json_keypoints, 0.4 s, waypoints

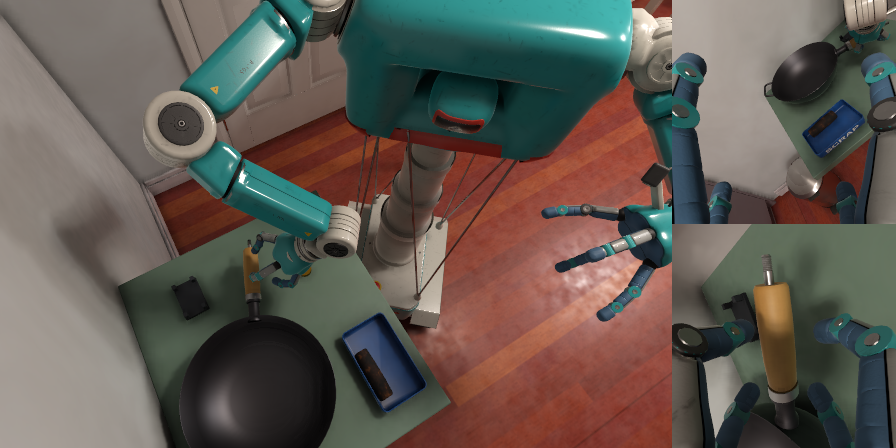R 396 -306 98, 15 -65 -74, 58 67 -47, 59, tips 0 -37 123, 36 0 123, 0 35 122, -36 0 123. L 394 160 371, 46 -82 -34, -84 -52 13, 126, tips 0 73 123, 73 0 123, 0 -73 123, -73 0 123. Camera 643 -123 881, -42 -7 -90, -20 98 1
{"right": {"points": [378.9, -227.9, 186.7, 373.8, -332.5, 116.2, 419.1, -280.1, 78.9], "thumb": [0.0, -36.6, 122.6], "index": [36.2, 0.0, 123.0], "middle": [0.0, 35.4, 122.4], "ring": [-36.2, 0.0, 122.8]}, "left": {"points": [338.6, 258.8, 411.4, 332.0, 122.0, 380.1, 455.2, 198.4, 361.6], "thumb": [0.0, 72.7, 123.1], "index": [72.8, 0.0, 123.1], "middle": [0.0, -72.8, 123.1], "ring": [-72.8, 0.0, 123.1]}}

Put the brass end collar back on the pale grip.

{"right": {"points": [385.0, -221.8, 206.5, 345.4, -297.4, 112.0, 420.2, -262.7, 91.3], "thumb": [0.0, -38.8, 122.5], "index": [39.5, 0.0, 122.8], "middle": [0.0, 39.2, 122.2], "ring": [-39.7, 0.0, 122.7]}, "left": {"points": [338.5, 258.2, 411.6, 331.9, 121.4, 380.2, 455.1, 197.8, 361.7]}}
